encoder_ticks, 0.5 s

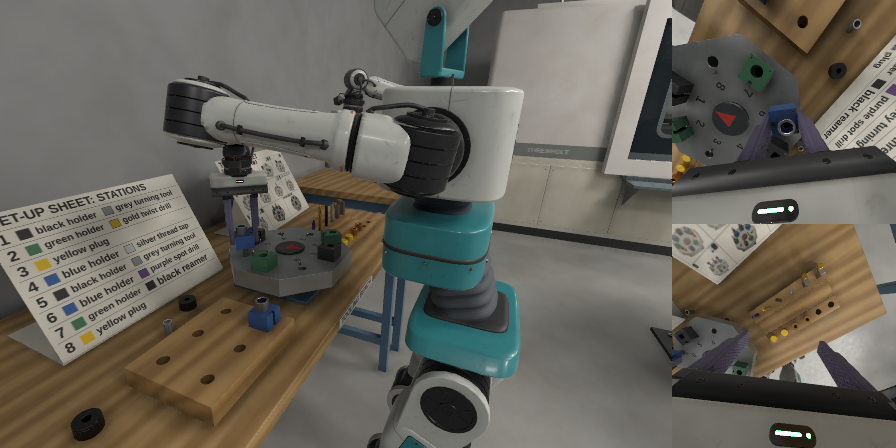R joints 110 72 -90 112 -77 101 -100, 403 -339 267, 6 5 -100, -62 -78 -8, 128. L joints 99 18 -105 81 -79 79 17, 506 69 134, -1 0 -100, 69 72 0, 46. Torso joints 380. Base. Camera -45 691 472, 40 -85 -35, -90 -43 2
3298,2866,1024,3322,1169,3192,914,128,3175,2251,850,2973,1147,2952,2246,46,380,0,0,2048

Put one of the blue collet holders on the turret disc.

3298,2868,1024,3324,1170,3192,914,128,3154,2249,841,2972,1130,2931,2250,36,380,0,0,2048
